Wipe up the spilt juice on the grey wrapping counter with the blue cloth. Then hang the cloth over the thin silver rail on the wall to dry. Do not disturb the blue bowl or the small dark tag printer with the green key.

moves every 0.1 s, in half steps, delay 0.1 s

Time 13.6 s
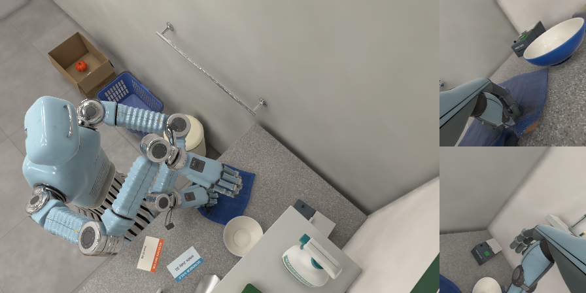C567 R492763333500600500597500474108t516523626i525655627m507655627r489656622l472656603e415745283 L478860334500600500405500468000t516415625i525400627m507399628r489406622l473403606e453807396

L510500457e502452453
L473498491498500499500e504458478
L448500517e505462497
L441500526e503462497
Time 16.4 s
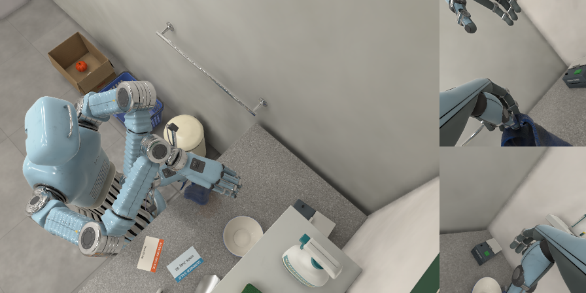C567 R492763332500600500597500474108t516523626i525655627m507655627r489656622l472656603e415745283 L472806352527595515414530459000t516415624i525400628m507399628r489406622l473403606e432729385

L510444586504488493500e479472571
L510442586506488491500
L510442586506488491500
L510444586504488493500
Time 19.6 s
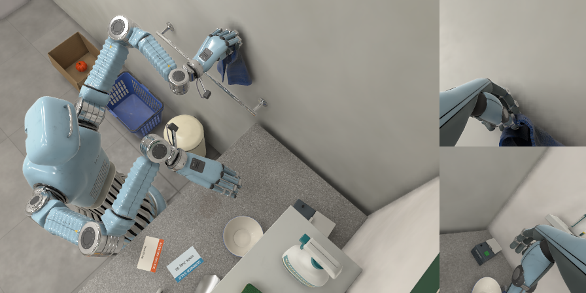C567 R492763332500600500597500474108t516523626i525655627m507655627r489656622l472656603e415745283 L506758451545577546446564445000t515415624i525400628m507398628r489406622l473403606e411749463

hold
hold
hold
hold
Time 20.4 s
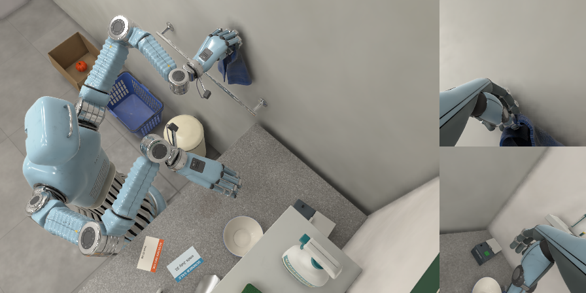C567 R492763332500600500597500474108t516523626i525655627m507655627r489656622l472656603e415745283 L506758451545577546446564445000t515415624i525400628m507398628r489406622l473403606e411749463

hold
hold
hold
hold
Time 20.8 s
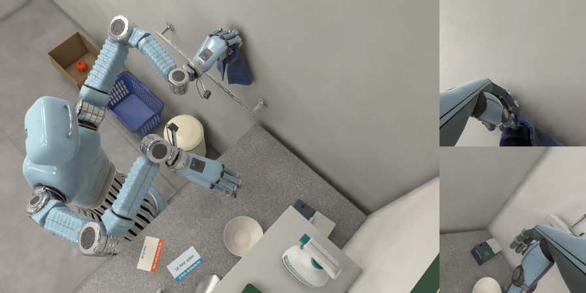C567 R492763332500600500597500474108t516523626i525655627m507655627r489656622l472656603e415745283 L506758451545577546446564445000t515415624i525400628m507398628r489406622l473403606e411749463

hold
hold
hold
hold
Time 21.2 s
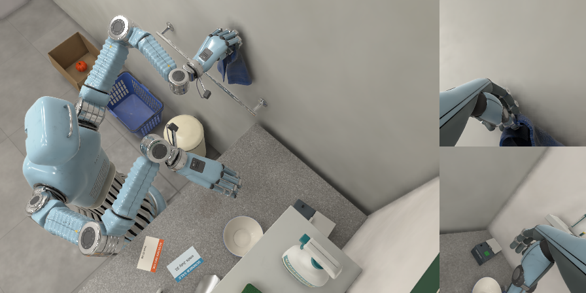C567 R492763332500600500597500474108t516523626i525655627m507655627r489656622l472656603e415745283 L506758451545577546446564445000t515415624i525400628m507398628r489406622l473403606e411749463

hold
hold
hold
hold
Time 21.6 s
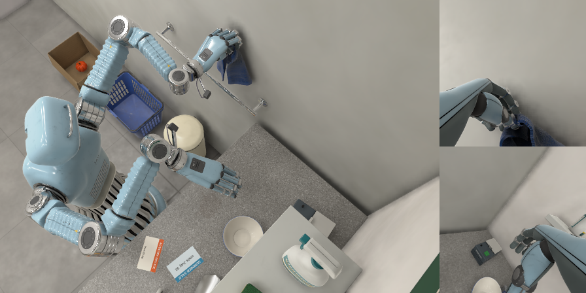C567 R492763332500600500597500474108t516523626i525655627m507655627r489656622l472656603e415745283 L506758451545577546446564445000t515415624i525400628m507398628r489406622l473403606e411749463

L501504498
L499524498
L498544499498500501500
L499558502
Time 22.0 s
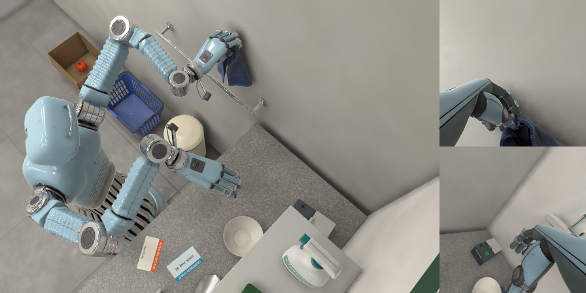C567 R492763332500600500597500474108t516523626i525655627m507655627r489656622l472656603e415745283 L506762451545577546446564445000t515415624i525400628m507398628r489406622l473403606e411749463

L500564500498500501500
L498564499497500503500
L499564498
L498564499497500503500
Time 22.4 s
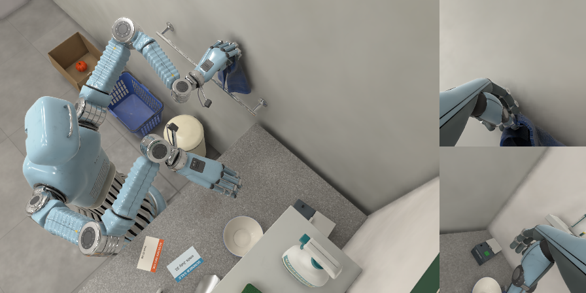C567 R492763332500600500597500474108t516523626i525655627m507655627r489656622l472656603e415745283 L506776451543579544445562444000t515415624i525400628m507398628r489406622l473403606e413751463

L498566499
L499564498498500501500
L501564498497500503500e517520498
L500564500
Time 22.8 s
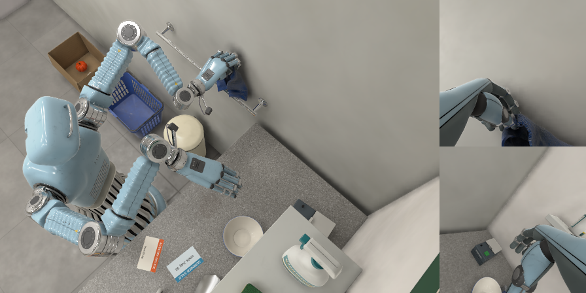C567 R492763332500600500597500474108t516523626i525655627m507655627r489656622l472656603e415745283 L506791450542580543444560443000t515415624i525400628m507398628r489406622l473403606e416754462

L498564499497500503500
L492560492497502503500
L485552486495502505500
L477538477494500507500
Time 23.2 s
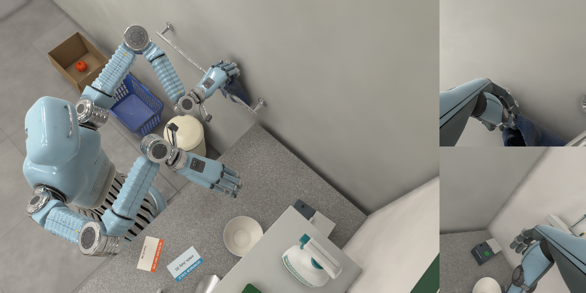C567 R492763332500600500597500474108t516523626i525655627m507655627r489656622l472656603e415745283 L505805449540582541442557442000t515415624i525400628m507398628r489406622l473403606e420757461

L472524472494500509500
L469516469492500508500
L468514466492500508500
L470516471492498508500
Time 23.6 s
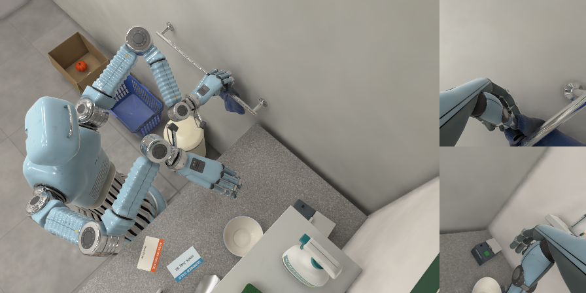C567 R492763332500600500597500474108t516523626i525655627m507655627r489656622l472656603e415745283 L499811443536586536440551439000t515415624i525400628m507398628r489406622l473403606e422758460

L476520475492500508500
L479522478492500508500
L482524483491500510500e506494491
L484524483492500508500
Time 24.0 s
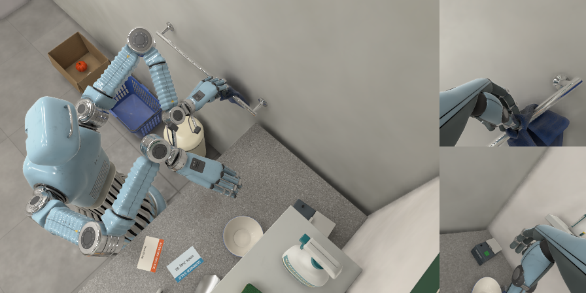C567 R492763332500600500597500474108t516523626i525655627m507655627r489656622l472656603e415745283 L493816437530590531437543435000t515415624i525400628m507399628r489406622l473403606e424758459

L486522484494500509500
L492514492
L497504497498500501500
hold
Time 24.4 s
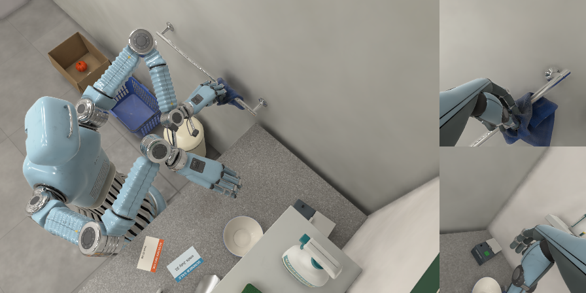C567 R492763332500600500597500474108t516523626i525655627m507655627r489656622l472656603e415745283 L491820435526593527435538434000t515415624i525400628m507399628r489406622l473403606e425757457

hold
hold
hold
hold
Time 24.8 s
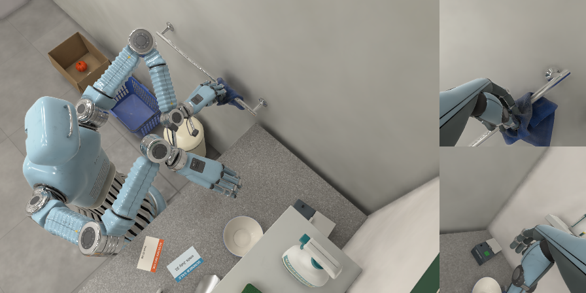C567 R492763332500600500597500474108t516523626i525655627m507655627r489656622l472656603e415745283 L491820435526593526435537434000t515415624i525400628m507399628r489406622l473403606e425757457

hold
hold
hold
hold
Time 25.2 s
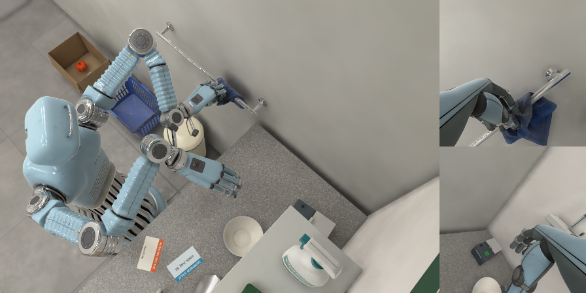C567 R492763332500600500597500474108t516523626i525655627m507655627r489656622l472656603e415745283 L491820435526593526435537434000t515415624i525400628m507399628r489406622l473403606e425757457

hold
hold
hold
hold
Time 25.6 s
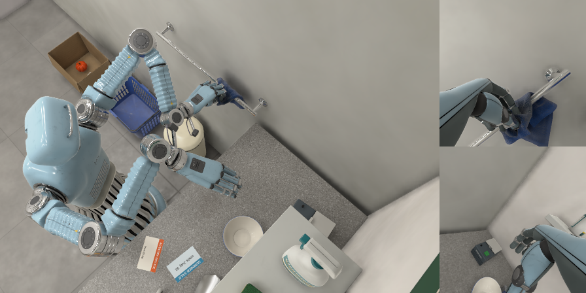C567 R492763332500600500597500474108t516523626i525655627m507655627r489656622l472656603e415745283 L491820435526593526435537434000t515415624i525400628m507399628r489406622l473403606e425757457

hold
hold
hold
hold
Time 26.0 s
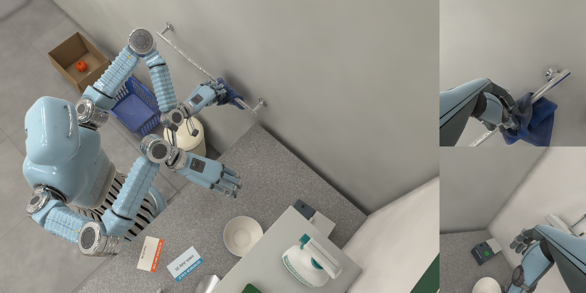C567 R492763332500600500597500474108t516523626i525655627m507655627r489656622l472656603e415745283 L491820435526593526435537434000t515415624i525400628m507399628r489406622l473403606e425757457

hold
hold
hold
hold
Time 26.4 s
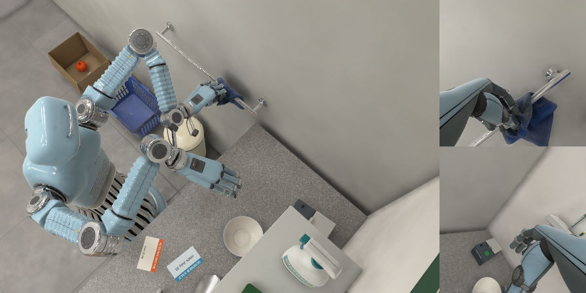C567 R492763332500600500597500474108t516523626i525655627m507655627r489656622l472656603e415745283 L491820435526593526435537434000t515415624i525400628m507399628r489406622l473403606e425757457

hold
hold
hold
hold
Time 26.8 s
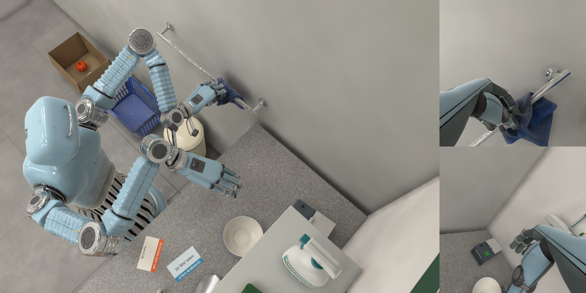C567 R492763332500600500597500474108t516523626i525655627m507655627r489656622l472656603e415745283 L491820435526593526435537434000t515415624i525400628m507399628r489406622l473403606e425757457

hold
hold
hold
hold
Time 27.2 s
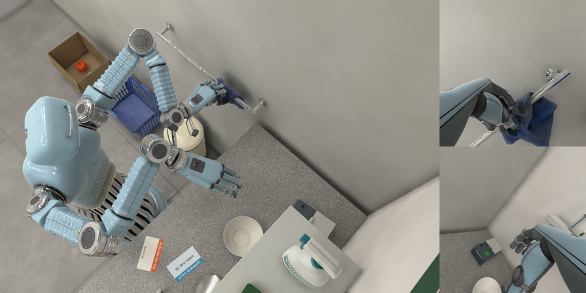C567 R492763332500600500597500474108t516523626i525655627m507655627r489656622l472656603e415745283 L491820435526593526435537434000t515415624i525400628m507399628r489406622l473403606e425757457

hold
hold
Lt503485493i498514495m499510497
Lt502494497i499508497m499506497r500497500l500497500
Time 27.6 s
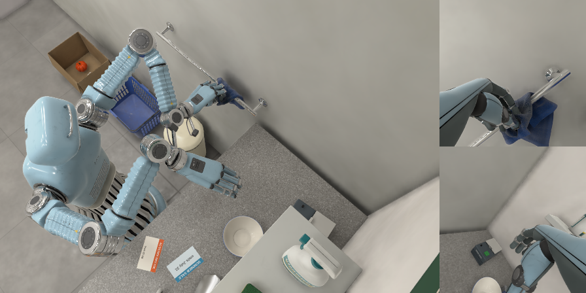C567 R492763332500600500597500474108t516523626i525655627m507655627r489656622l472656603e415745283 L491820435526593526435537434000t515415624i525400628m507399628r489406622l473403606e425757457

Lt501507501i500499499m500500499r500491500l500491500
Lt501511502i500497499m500498499r500491500l500491500
Li500496500
Lt501509502i500501500m500501499r500503500l500502500
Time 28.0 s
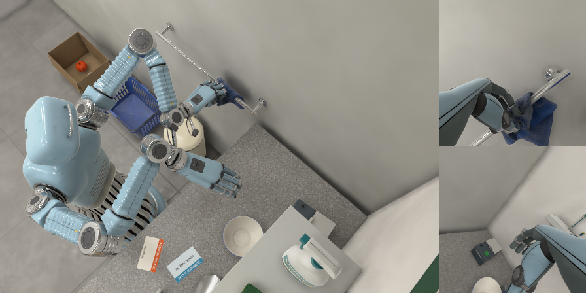C567 R492763332500600500597500474108t516523626i525655627m507655627r489656622l472656603e415745283 L491820435526593526435537434009t516423626i525398627m507398627r489397622l473395606e425757457

Lt501500500i500505499m500504499r500507500l500507500
Lt501492498i499509498m500505499
Lt500497500i500497501m500498501r500495500l500496500
Li500495501m500497501r500494500l500494500
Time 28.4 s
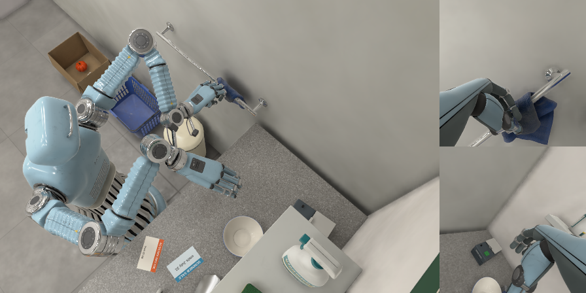C567 R492763332500600500597500474108t516523626i525655627m507655627r489656622l472656603e415745283 L491820435526593526435537434004t517423626i524404626m507401626r489403622l472400606e425757457

Lt499506501i501491501m500493501r500491500l500491500
hold
Lm500497500
Li500499500
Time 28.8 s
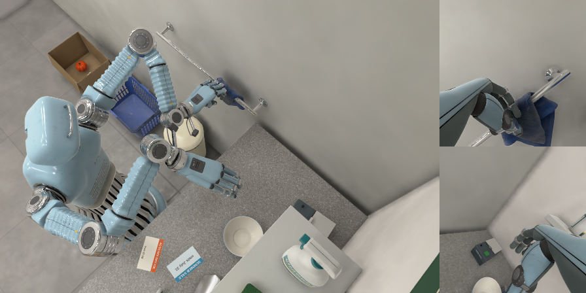C567 R492763332500600500597500474108t516523626i525655627m507655627r489656622l472656603e415745283 L491820435526593526435537434017t516427627i525395627m507394627r489394622l472391606e425757457

hold
Lr500501500
Lt500502501i500497500m500497500r500497500l500497500
L497500497t501499501i500499500m500500499r499500500l500500499
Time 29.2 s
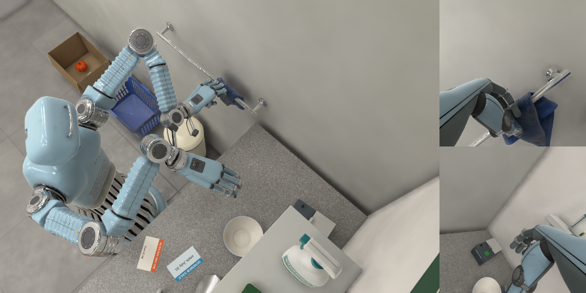C567 R492763332500600500597500474108t516523626i525655627m507655627r489656622l472656603e415745283 L491820435526593526435537434018t516428627i525394627m507394627r489393622l472390606e425757457

L495500497t500506500i500495500m500495500r500495500l500495500
L493500494t500502500i500499500m500499500r500499500l500499500
L487494486t500506500i500490500m500490500r500490500l500490500
L477488477t500505501i500496500m500496500r500496500l500498500
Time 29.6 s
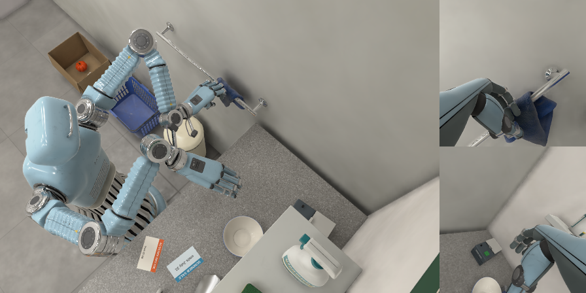C567 R492763332500600500597500474108t516523626i525655627m507655627r489656622l472656603e415745283 L489820434526593526435537434025t516432628i525391627m507390627r489390622l472387606e425757457

L472484467t500511500i500491500m500491500r500491500l500491500
L471480461t501503499i500496500r500495500l500496500
L473476453t500505498i500494500m500494500r500494500l500493500
L478472444t500510499i500492500m500491500r500492500l500492500e530472452
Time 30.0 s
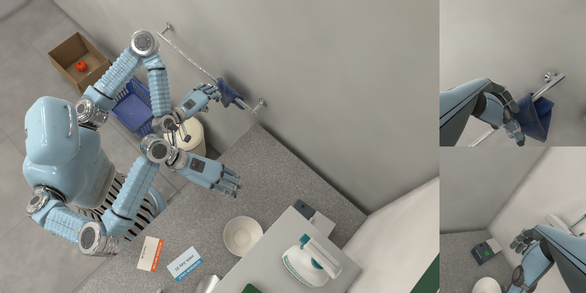C567 R492763332500600500597500474108t516523626i525655627m507655627r489656622l472656603e415745283 L483816426527593526435538434043t516441628i525382627m507381627r489380622l472378606e428756454

L482468435t500515500i500485500m500486500r500485500l501488500e532456436
L485466432t500520499i500485500m500484500r500484501l500479500e527444424
L488468439t500508500i500492500m500492500r500492500l500491499e515444428
L489472447t500512500i500486500m500486500r500487499l500487499e510458441
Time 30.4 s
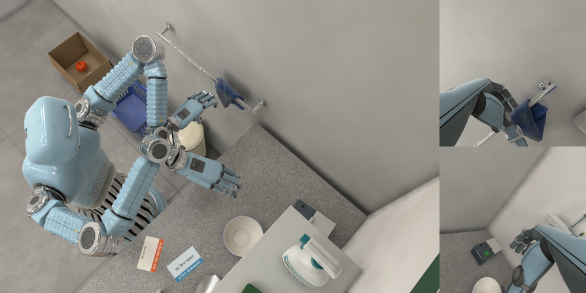C567 R492763332500600500597500474108t516523626i525655627m507655627r489656622l472656603e415744283 L480809412527593526435538434077t516458627i525365628m507365627r489364623l472358607e434747441

L491482464t500515500i500480500m500482500r500482499l500489498e506476462
Lt500517499m500483500l500488496
Lt500513498r500491500l501498500
L499500502l501499500
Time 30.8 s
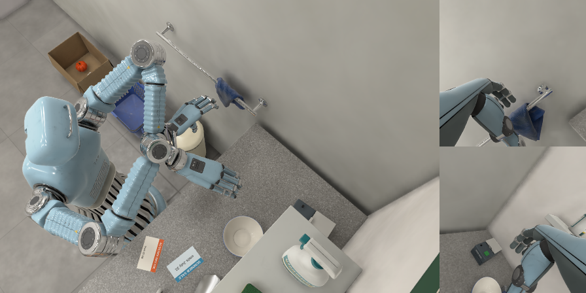C567 R492763332500600500597500474108t516523626i525655627m507655627r489656622l472656603e415745283 L478806406526593527435537434108t516474627i525346628m507346628r489346622l472345604e436741432

Ll500499499
hold
Lt500499500
Lt500499500
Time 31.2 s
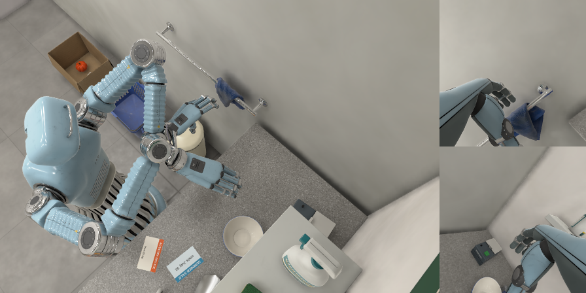C567 R492763332500600500597500474108t516523626i525655627m507655627r489656622l472656603e415745283 L478806406526593526435537434108t516478626i525345628m507345628r489344623l473347605e435741433

hold
hold
hold
hold
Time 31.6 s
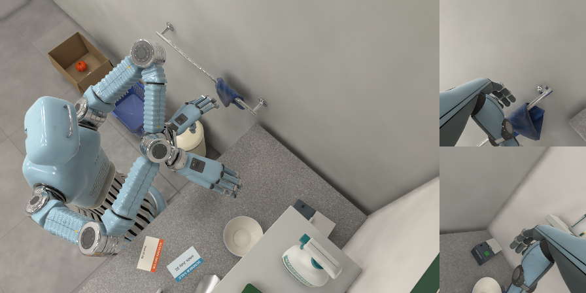C567 R492763332500600500597500474108t516523626i525655627m507655627r489656622l472656603e415745283 L478806406526593526435537434108t516477626i525345628m507345628r489344623l473347605e435741433

hold
hold
hold
hold
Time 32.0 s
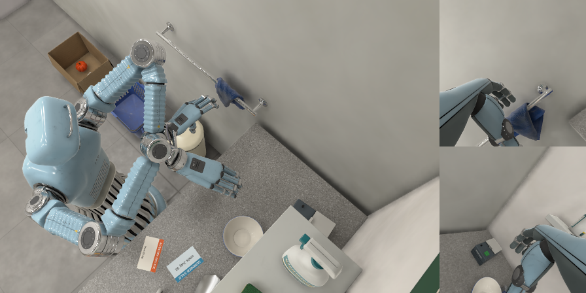C567 R492763332500600500597500474108t516523626i525655627m507655627r489656622l472656603e415745283 L478806406526593526435537434108t516477626i525345628m507345628r489344623l473347605e435741433

hold
hold
hold
hold
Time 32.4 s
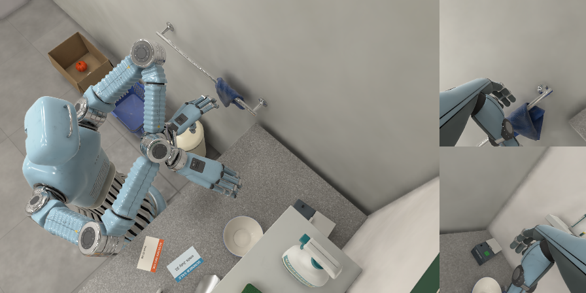C567 R492763332500600500597500474108t516523626i525655627m507655627r489656622l472656603e415745283 L478806406526593526435537434108t516477626i525345628m507345628r489344623l473347605e435741433

done
